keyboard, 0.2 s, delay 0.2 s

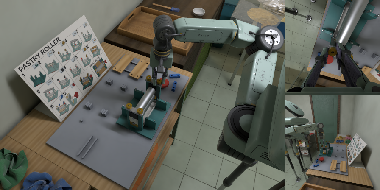R 70 670 629, 0 100 0, -99 0 10, 21. Camera 845, 0 77 63, 100 0 0

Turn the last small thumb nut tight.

> e24 x6
